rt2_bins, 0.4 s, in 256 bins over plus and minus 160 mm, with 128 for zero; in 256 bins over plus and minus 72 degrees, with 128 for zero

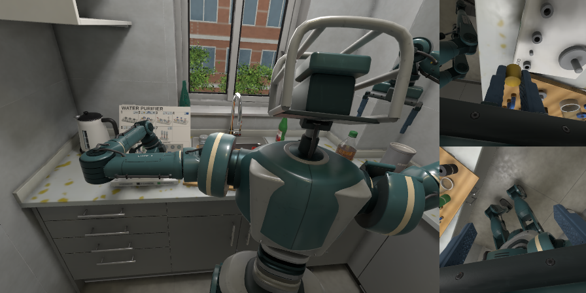R 280 -249 460, 0 0 -100, -47 -88 0, 110. L 272 511 111, 10 -30 -95, 95 30 1, 20. Base. Camera -428 116 686, 85 17 -50, 24 -97 7

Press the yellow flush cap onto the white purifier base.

0 128 128 128 128 128 128 0 109 200 128 128 128 128 255 128 128 128
